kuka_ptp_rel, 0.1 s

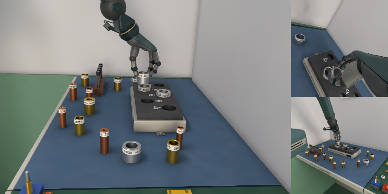R joints 3 60 90 -6 0, 694 -20 123, -1 0 -100, 100 -5 -1, 33, tips 14 22 124, 24 70 125, 6 71 125. Torso joints 797. Camera 284 -807 356, 45 83 -34, 89 -46 5

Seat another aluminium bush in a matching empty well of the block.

PTP_REL {A1 -0.76, A2 2.38, A3 -5.65, A4 3.29, A5 -0.15}
GRIP(18.1)
